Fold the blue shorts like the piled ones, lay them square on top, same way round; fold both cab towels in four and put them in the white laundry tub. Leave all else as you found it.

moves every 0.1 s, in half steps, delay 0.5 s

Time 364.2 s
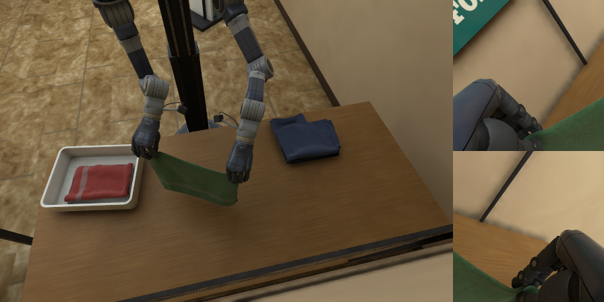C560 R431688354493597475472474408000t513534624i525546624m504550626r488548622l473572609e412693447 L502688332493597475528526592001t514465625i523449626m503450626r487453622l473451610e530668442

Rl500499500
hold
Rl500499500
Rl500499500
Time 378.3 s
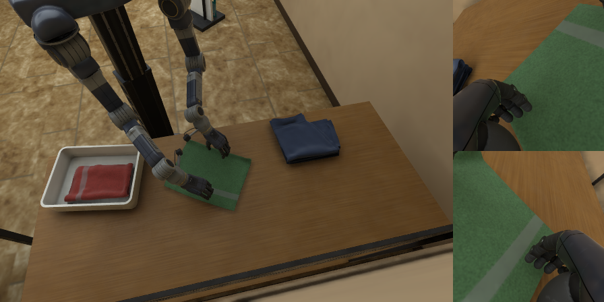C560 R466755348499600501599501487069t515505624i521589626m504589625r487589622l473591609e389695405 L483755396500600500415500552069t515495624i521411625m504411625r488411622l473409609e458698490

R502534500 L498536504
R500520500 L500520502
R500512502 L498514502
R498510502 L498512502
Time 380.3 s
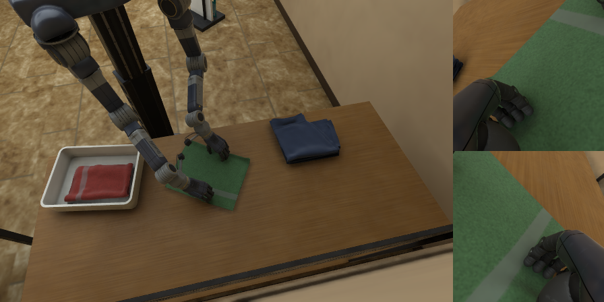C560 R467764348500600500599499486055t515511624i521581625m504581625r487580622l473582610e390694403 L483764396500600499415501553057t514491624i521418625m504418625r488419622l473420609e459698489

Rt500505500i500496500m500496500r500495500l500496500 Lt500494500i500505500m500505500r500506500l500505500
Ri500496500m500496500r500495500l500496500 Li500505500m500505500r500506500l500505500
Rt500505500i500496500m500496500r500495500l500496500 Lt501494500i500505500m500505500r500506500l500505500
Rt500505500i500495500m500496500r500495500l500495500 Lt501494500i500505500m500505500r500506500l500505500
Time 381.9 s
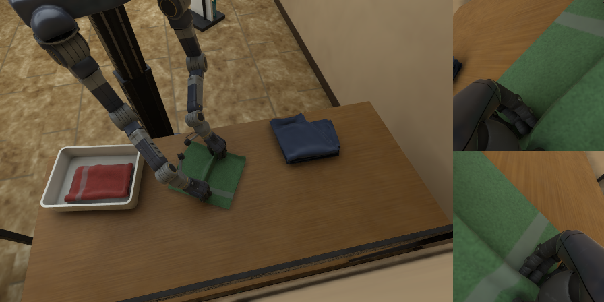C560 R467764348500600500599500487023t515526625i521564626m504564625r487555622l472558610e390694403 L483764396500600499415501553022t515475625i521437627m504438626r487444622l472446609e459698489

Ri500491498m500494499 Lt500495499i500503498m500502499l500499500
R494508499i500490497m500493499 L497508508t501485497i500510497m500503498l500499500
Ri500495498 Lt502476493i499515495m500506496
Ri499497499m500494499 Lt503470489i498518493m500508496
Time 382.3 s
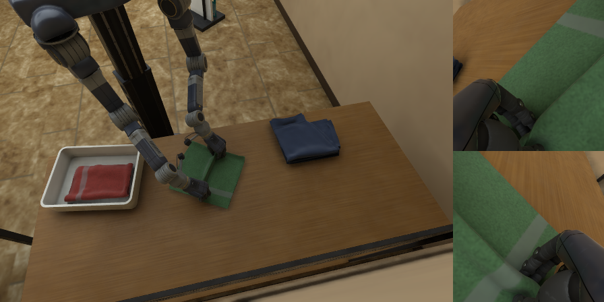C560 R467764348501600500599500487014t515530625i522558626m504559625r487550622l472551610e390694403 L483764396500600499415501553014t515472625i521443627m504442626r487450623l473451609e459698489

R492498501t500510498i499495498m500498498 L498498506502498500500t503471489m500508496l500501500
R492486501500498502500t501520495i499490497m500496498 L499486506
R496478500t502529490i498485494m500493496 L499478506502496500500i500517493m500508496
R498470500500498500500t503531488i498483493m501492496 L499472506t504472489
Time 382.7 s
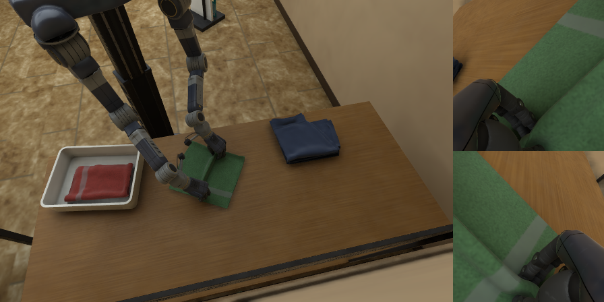C560 R467764348501600500599499487011t515528625i522553626m504555626r487548622l472549610e390694403 L483764396500600499415501553012t515472625i521445626m504444626r487452622l473450609e459698489

R498456500498498498500i498483493m501491496 L500456504e504498502
R498438500 L500440504500498498500i503518493m501508497e502498502
R498430500t501530488 L500432504e500500502
R498430500500498498500t500531488i493484493m500490496 L500432504500500498500t504471489e504500500
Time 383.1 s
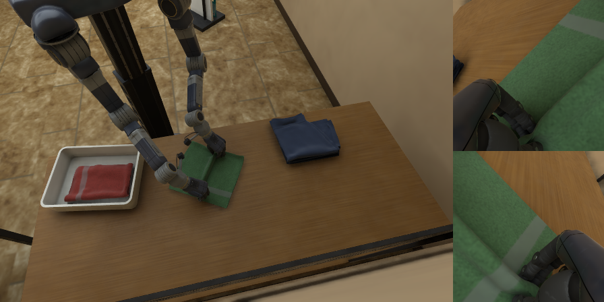C560 R466762348500600500599500487008t515530625i522553626m504553626r487548622l472549610e390694404 L483762396500600499415500552007t514469624i519447626m504445625r487452623l472451609e459698489

R498430500 L500432502500500498500i501518493m501508496e512498497
R498430500498500498500i494483492 L498432502500500498500e521496494
R498428500t502531488i496481492 L498432502500500498500t503471489m501509496e525496490
R498430502500500498500 L500432502500500496500t502470489e529496486
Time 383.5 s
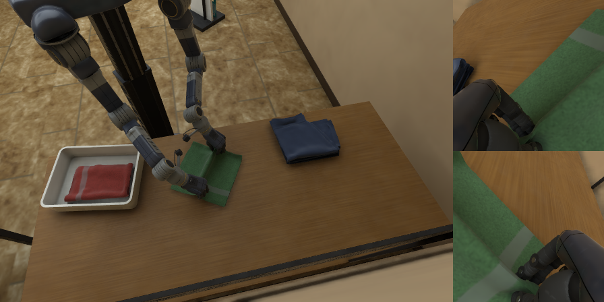C560 R467753348501600500599499488005t518531625i526551626m504553626r487547622l472549610e388695405 L483753396501600499414501551007t513468624i517447626m503446625r487452623l472451609e458698490

R494434501500504496500 L500438500498504496500e527496488
R488442503498510496500m502490495 L502444498498510496500m500509496e525494492
R484446505498512496500 L504446496498512496500i493517493e525494492
R484446505498512496500 L504446496497512494500m500510496e525494490
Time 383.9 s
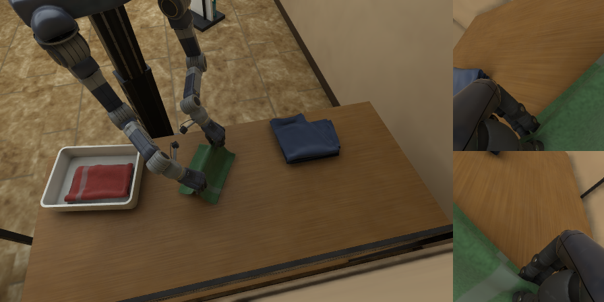C560 R466740348502600499599498489005t516532625i523552626m503552626r487547622l472549610e388695405 L483739396502600499414502551006t516468625i523448626m504446625r487452623l472451609e459698489

R484448505498510496500 L504448496497512494500t501470488
R486450503497510494500 L504450496499512494500i494518492
R484458503496514496500 L505458492498514496500t501469488
R480468504498518498500 L505468488498518498500
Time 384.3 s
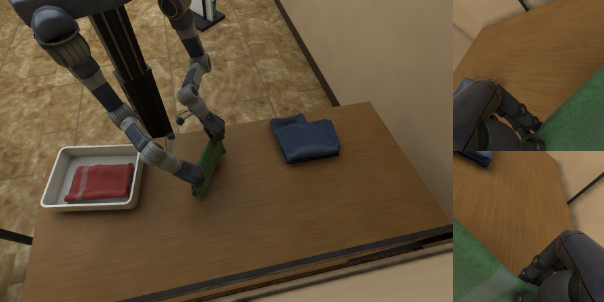C560 R465724348505600498599494485005t515532625i521552626m502552626r487547622l472549610e388695406 L483724396505600498416505554005t518468625i526449626m505447626r487452622l472451609e464697487

R477474508498518498500 L505472488498518496500m500510495
R477476508498518498500 L503474488496518496500i494520491
R477474506498518496500 L503474488496520498500
R477474506498518496500 L505474488498520498500
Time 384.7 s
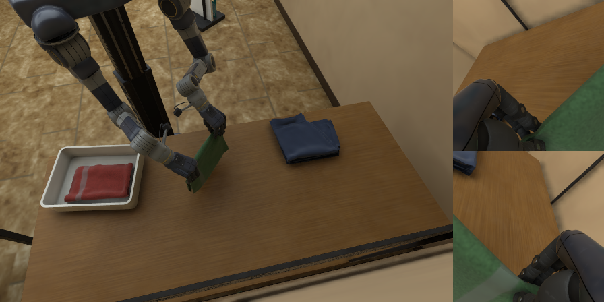C560 R462712348509599495597490477005t515532625i521552626m503552626r487547622l472549610e387696407 L485712395509599496421510561004t518467625i525448626m504447626r487452622l472451609e470696485

R477474508498518498500 L505476488498518498500
R477476508498518498500 L505476486496518498500
R479474506498518498500 L503474488496518496500
R479476506498518498500t504531488 L503474488496518496500e528484496
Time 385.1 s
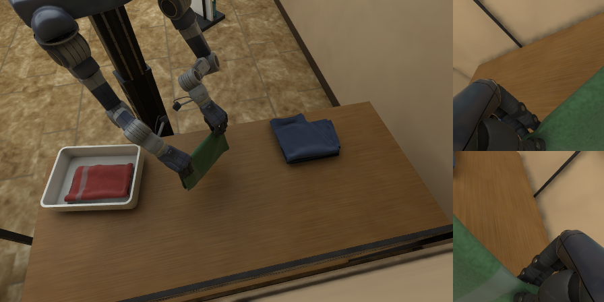C560 R458706349511599492592487463005t514532625i521551626m503552626r487547622l472549610e383697410 L486706392511599493431513571004t518466625i525446627m503447626r487452622l472451609e474694484

R483480507498514498500 L505478490498514498500
R489484507500510500500 L504484494500510500500
R494492505500506500500 L502492498500506500500
hold
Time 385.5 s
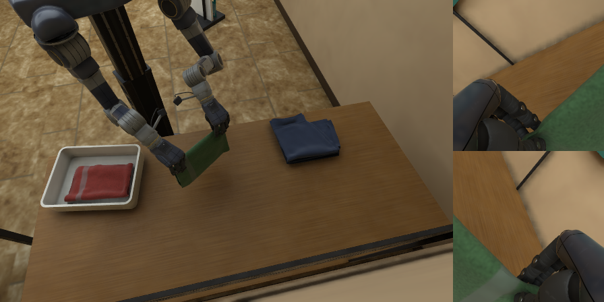C560 R453700350512599489586484451005t514532625i521551626m503552627r487547622l472549610e380698413 L487700388511599490442515580004t519466625i525446627m503448626r487452622l472451609e479692483

hold
L498498502
hold
hold
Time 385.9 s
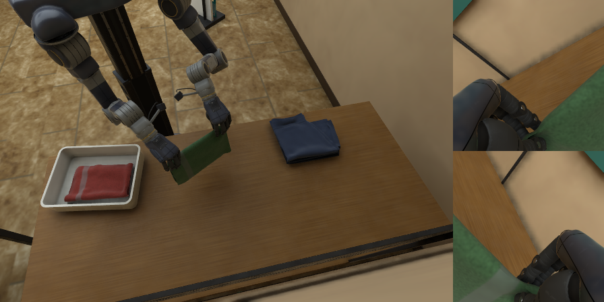C560 R450696351512598487580483443005t513532625i521551626m503552627r487547622l472549610e379698414 L488696386512598487451517585004t520466625i525446627m503448626r487452622l472451609e484689482

hold
hold
hold
hold
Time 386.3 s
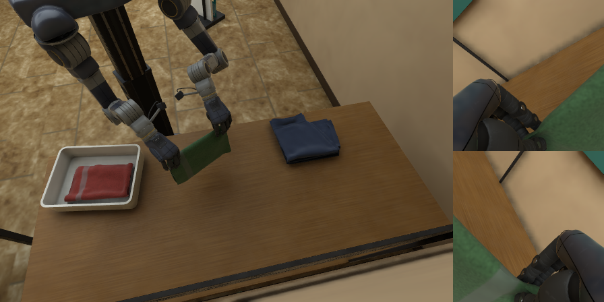C560 R450696352512598487579483441005t513532625i521551626m503552627r487547622l472549610e379698414 L489696386512598487452517586004t520466625i525446627m503448626r487452622l472451609e484689482

hold
hold
hold
hold
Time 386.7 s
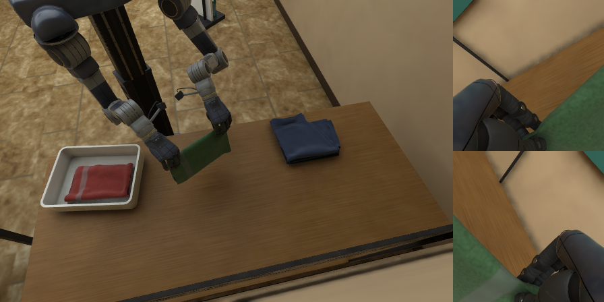C560 R450696352512598487579483441005t513532625i521551626m503552627r487547622l472549610e379698414 L489696386512598487452517586004t520466625i525446627m503448626r487452622l472451609e484689482

hold
hold
hold
hold
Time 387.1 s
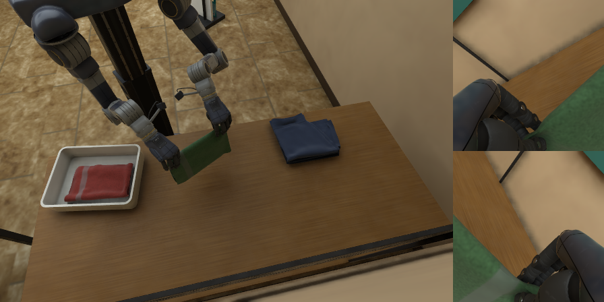C560 R450696352512598487579483441005t513532625i521551626m503552627r487547622l472549610e379698414 L489696386512598487452517586004t520466625i525446627m503448626r487452622l472451609e484689482

B498499496
B494495486
B488491473
R490498501500500500500 B482488462
B477485451
B472481442
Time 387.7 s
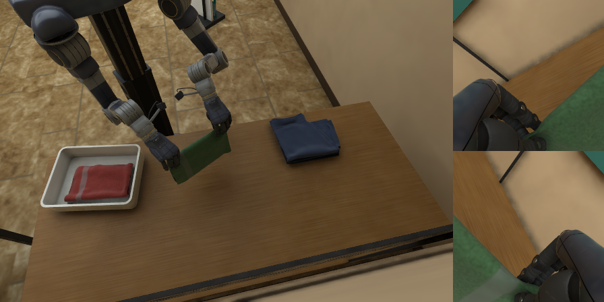C560 R450696352512598487579483441005t513532625i521551626m503552627r487547622l472549610e379698414 L489696386512598487452517586004t520466625i525446627m503448626r487452622l472451609e484689482

B469479435
B467479430
B465478427
B464478426
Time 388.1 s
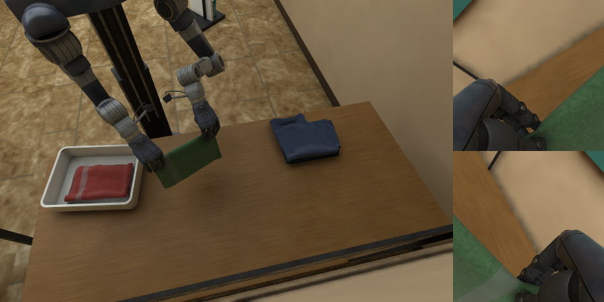C560 R432696349510598486573483434005t513532625i521551626m503552627r487547622l472549610e369698417 L473696379510599486460517590003t520466625i525446627m503448626r487452622l472451609e479689476

B465478427
B468479431
B471481437
B474483444
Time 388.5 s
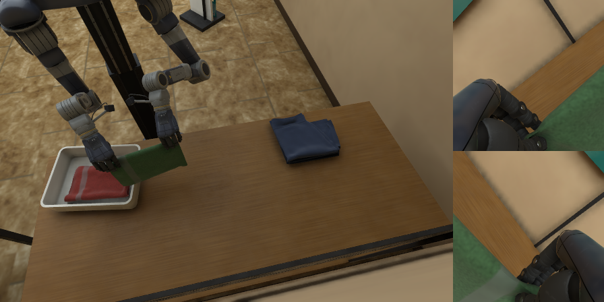C560 R389696349507598484558483420004t512532625i521551626m503552627r487547622l472549610e344698428 L436696370507598484480517597003t521465625i525446627m503449626r487452622l472451609e463689464

B478485453
B483489464
B489493477
B495496489
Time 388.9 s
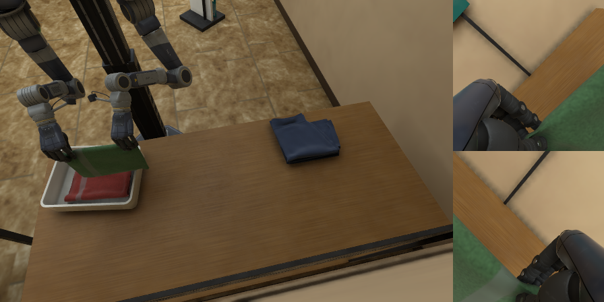C560 R346696359504598483539483409004t511532625i521551626m503552627r487548622l472549610e319698446 L396695369504598483502517599003t521465625i525446627m503449626r487452622l472451609e443689455

hold
hold
hold
hold
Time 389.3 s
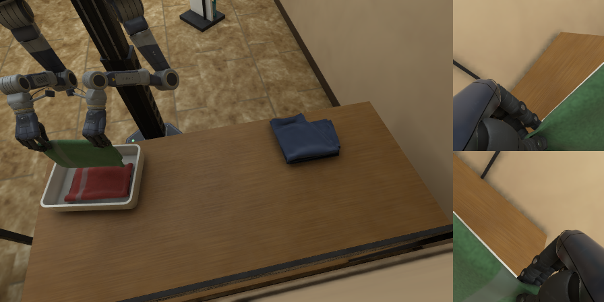C560 R321696370502598482526483405004t511532625i521550626m503552627r487548622l472549610e305698461 L373695373502598483515517597002t522465625i525446627m503449626r487452622l472451609e429689451

hold
hold
hold
hold
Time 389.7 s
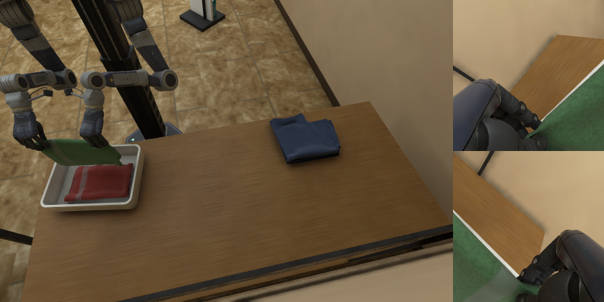C560 R320696370501598483525483405004t511532625i521550626m503552627r487548622l472549610e303698463 L372696372501598483516517597002t522465625i525446627m503450626r487452622l472451609e427689451

hold
hold
hold
hold
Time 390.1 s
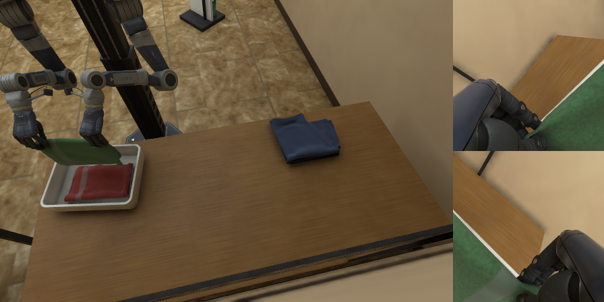C560 R320696371501598482525483405004t511532625i521550626m503552627r487548622l472549610e303698463 L371696373501598483516517597002t522465625i525446627m503450626r487452622l472451609e427689451

hold
hold
hold
hold
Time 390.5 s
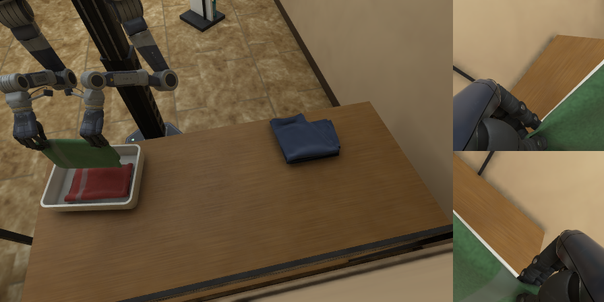C560 R320696370501598483525483405004t511532625i521550626m503552627r487548622l472549610e303698463 L371696373501598483516517597002t522465625i525446627m503450626r487452622l472451609e427689451

hold
hold
hold
hold
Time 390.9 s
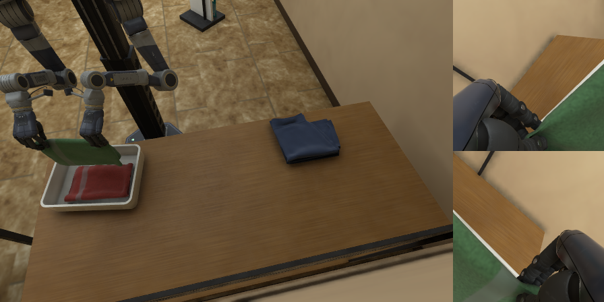C560 R320696370501598483525483405004t511532625i521550626m503552627r487548622l472549610e303698463 L371696373501598483516517597002t522465625i525446627m503450626r487452622l472451609e427689451

hold
hold
hold
hold
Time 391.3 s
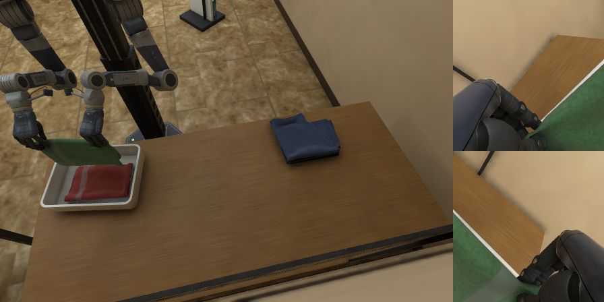C560 R320696370501598483525483405004t511532625i521550626m503552627r487548622l472549610e303698463 L371696373501598483516517597002t522465625i525446627m503450626r487452622l472451609e427689451

hold
hold
hold
hold
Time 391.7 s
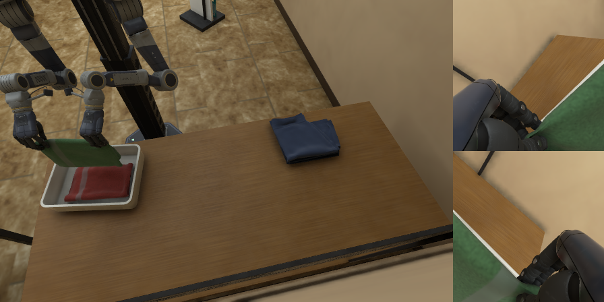C560 R320696370501598483525483405004t511532625i521550626m503552627r487548622l472549610e303698463 L371696373501598483516517597002t522465625i525446627m503450626r487452622l472451609e427689451

hold
hold
hold
R499516510 L499516510
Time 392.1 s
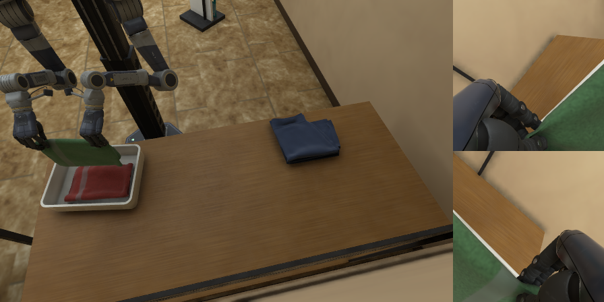C560 R320696370501598483525483405004t511532625i521550626m503552627r487548622l472549610e303698463 L371696373501598483516517597002t522465625i525446627m503450626r487452622l472451609e427689451

R498534518 L501534516
R500540520 L500540520
R500538520 L500540520
R498538520 L500540518
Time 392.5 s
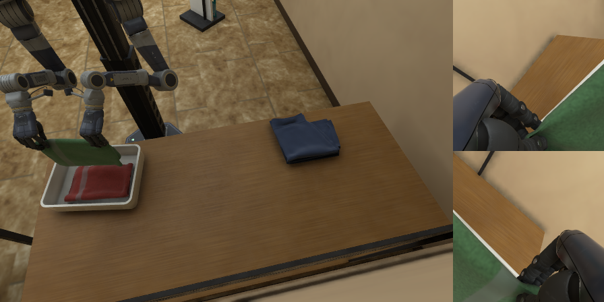C560 R320696370501598483525483405004t511532625i521550626m503552627r487548622l472549610e303698463 L371696373501598483516517597002t522465625i525446627m503450626r487452622l472451609e427689451

R498540518 L500540518500502500500
R498540520 L500542522e473516554
R498540526502502500500 L500542526502500500500e463514559
R498536526 L498536526e449512562
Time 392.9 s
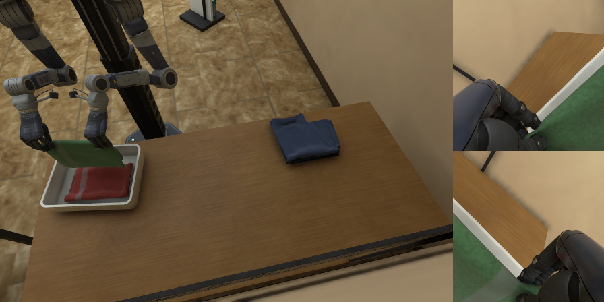C560 R320702373501598483525483405004t511532625i521550626m503552627r487548622l472549610e301699469 L371702375501598483516517597002t522465625i525446627m503450626r487452622l472451609e425693458

R498534524502500500500 L496528522e495502530
R499530516 L499526516e547492496
R501522506 L503526508502500500500e541492491
R502516500 L504520500
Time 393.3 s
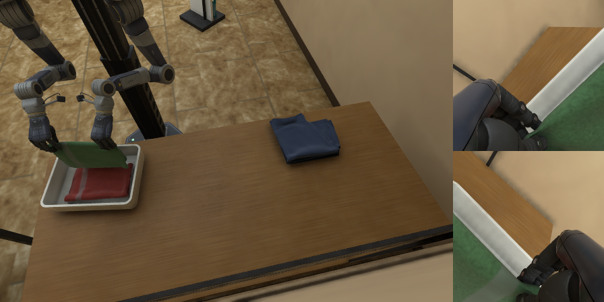C560 R320711377501598483525483405004t511532625i521550626m503552627r487548622l472549610e297699478 L371711379501598483517517597002t522465625i525446627m503450626r487452622l472451609e420697471

R500514498 L502516500
R499516492 L501516492
R498520478 L502518478
R499522468 L501522470502502498500
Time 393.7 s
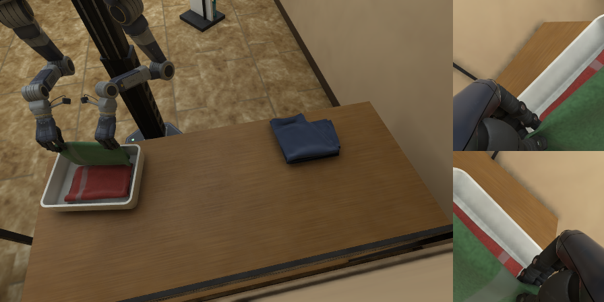C560 R319719382501599484525485404004t511532625i521550626m503552627r487548622l472549610e294698485 L371719384501599483516516597002t522465625i525446627m503450626r487452622l472451609e419697478

R501522466502500500500 L503524468
R503522466 L503522466500500500500
R501522468 L503522464
R501522468500500500500 L503522466500500500500
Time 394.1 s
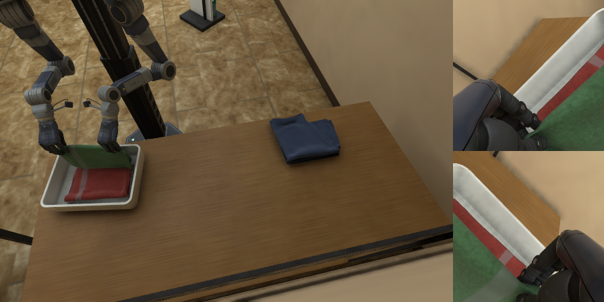C560 R320724380501599484525485404004t511532625i521550626m503552627r487548622l472549610e294698485 L371724382501599484516515598002t522465625i525446627m503450626r487452622l472451609e420697477

R501524466 L503524466
R501528466 L503528464
R501528466 L503528464
R501528466 L503528464
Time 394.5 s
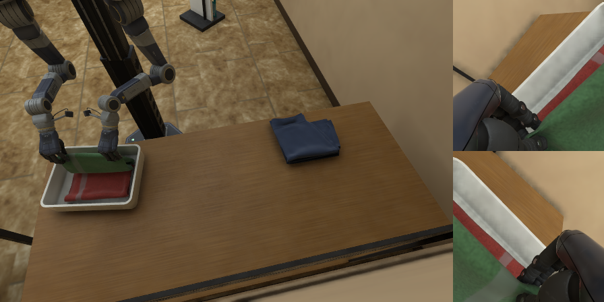C560 R320728373501599486525486404004t511532625i521550626m503552627r487548622l472549610e297699479 L371728375501599486517514598002t522465625i525446627m503450626r487452622l472451609e421697471

R501528466 L503528464
R501528466 L503528466
R501528468500500500500 L503526468500500500500
R500526472502500500500 L503526468
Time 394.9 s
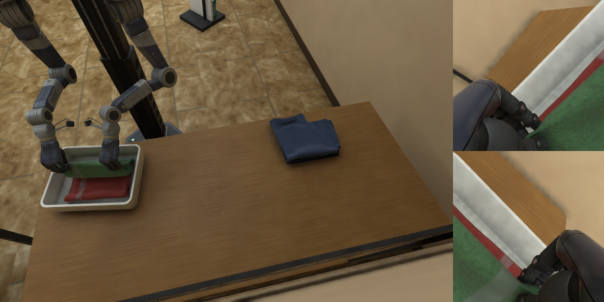C560 R321735364501599486525486404004t511532625i521550626m503552627r487548622l472549610e299699472 L372735366501599486517513598002t522465625i525446627m503450626r487452622l472451609e424694462

R500526472 L503526470500500500500
R501526470 L503526470
R500526472 L503526470502500500500e495480459
R500524474 L502524474e495480463
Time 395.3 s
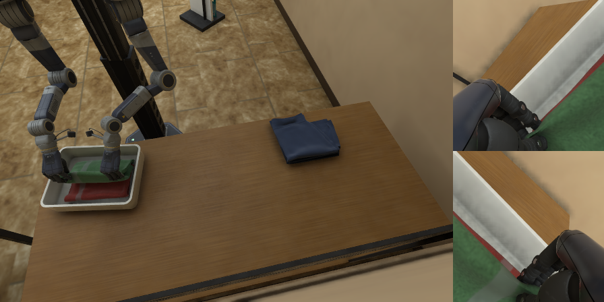C560 R321742355501599486525486404004t511532625i521550626m503552627r487548622l472549610e302699465 L372742358501599486517513598002t521465625i525446627m503450626r487452622l472451609e425692454

R500518480 L502520478
R501514484500500500500 L502516482
R501514486 L501514484
R499510490 L501510490
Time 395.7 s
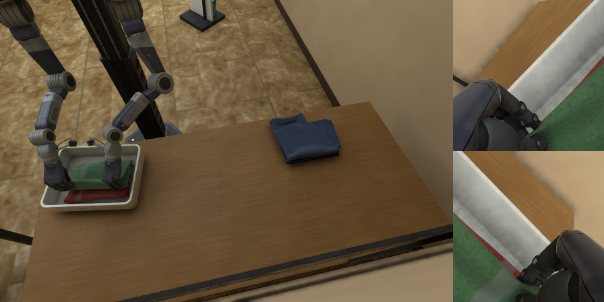C560 R321749348501599487525487404004t511532625i521550626m503552627r487548622l472549610e304697458 L373749351501599488517512598002t521465625i525446627m503450626r487452622l472451609e423689447

R498506496 L500504496
R500500500
hold
hold
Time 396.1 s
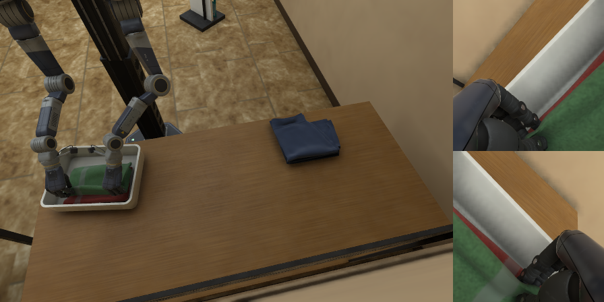C560 R321753343501599488525488404004t511532625i521550626m503552627r487548622l472549610e305695452 L373753346501599488517511598002t521465625i525446627m503450626r487452622l472451609e422685440

R500500500m502490495
Rt506523492i499491496m502496497r500505500l499505500 Lt496479492i495514495m501502498r500495500l499495501
R498498500t504506497i500507500m501509499r500513500l498513501 L500498500t494497497i497499498m500489499r500487501l498484501
R498498500t504492499i500519500m501513499r499520500l500523500 Lt494511499i498485499m501483500r499478500l499478500
R500496500t504489500i499519500m500517499r500519499 L502498498t495514500i497484498m500481500r500485500
R502496500t503487501i499518498m500514499 Lt496514500i497484498r501492499l501492499
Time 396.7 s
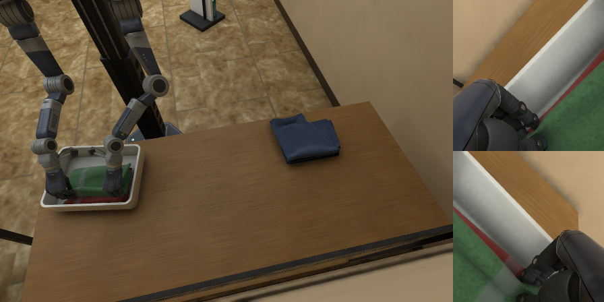C560 R321754342501599487525488404004t511532625i521550626m503552627r487548622l472549610e306695450 L373754345501599488517512598002t521465625i525446627m503450626r487452622l472451609e421685438

R502496500t501490500i499508499m500507499l501505499 L500496500t497510500i498493499m500494500r501494499l501495499
Ri500501500m500501500r501502500 Li500499500m500499500
R500496498 L500494500t499504500l501497500
R500494496t500502500i500501500m500501500r500498500l500498500 L498492498
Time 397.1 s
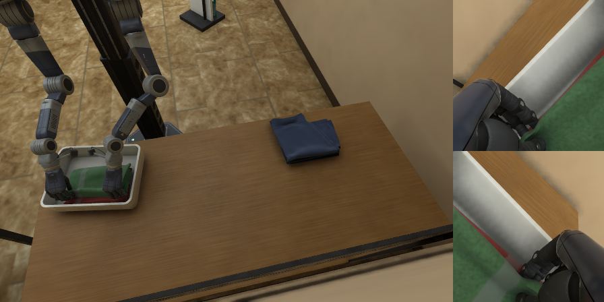C560 R321754342501599487525488404013t513532624i522559626m504561626r487560622l470562610e306695449 L373754344501599488517511598012t518467624i523440627m504440625r487440623l471437610e421685438

R500492496t500511499i500498499m500499499r500497500l500497500 L498492496t500501500i500501500
R501490494t501518498i500495499m500497499 L500492496t501497500
R501486494t501522495i500491498m500495499 L500486496t501495500
R500480498t501514497r500498500l500498500 L500480496
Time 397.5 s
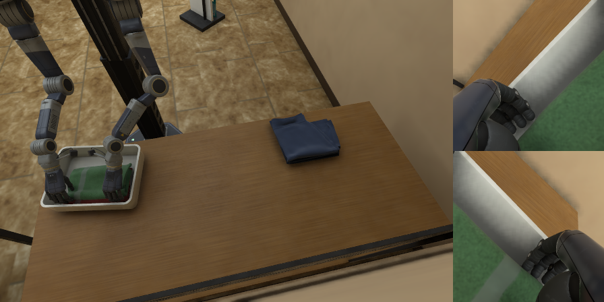C560 R321754341501599487525488404040t516519624i521574625m504573625r487572621l472574609e306695449 L373754344501599488517512598040t514482624i521426625m504427626r488429621l472427609e421684438

R500476498t499487502i500504501m500503501r500503500l500503500 L500476498
R500474500 L500472498
R500450502502500500500m500503501 L500450502502500502500
R499428508504500500500 L499426506e523488494
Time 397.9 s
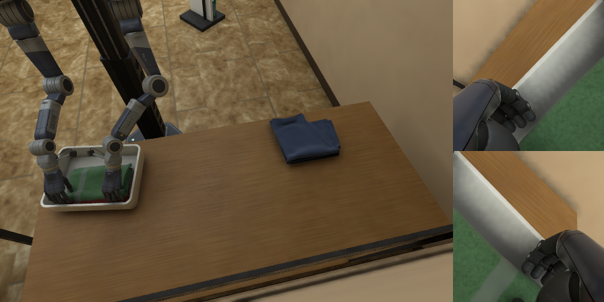C560 R322752340501599487525488404029t516527623i521571625m504571624r487570621l472572609e306694448 L373752343501599488517512598040t514483624i521428625m504428626r488427621l473425609e421684437

R499424512t500498501 L499424512502500500500e523488494
R499432516 L498432518e518492498
R498436518 L498436518
R499436516 L499438516
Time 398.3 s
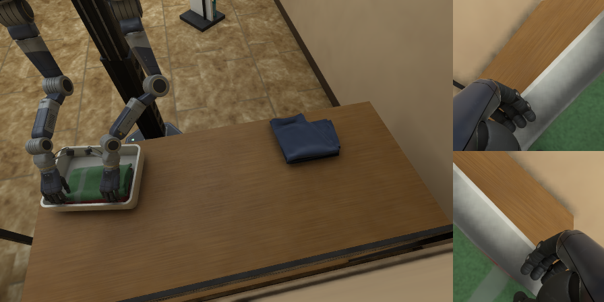C560 R322748339501599487525487404028t516527623i521570625m504571625r487571621l472574609e306694447 L373748341501599488517512598036t515479624i521428625m504428626r488427621l473425609e422683437

R501436516 L499436516
R501440516 L499440516
R499464510 L499464510
R500488504 L500488504
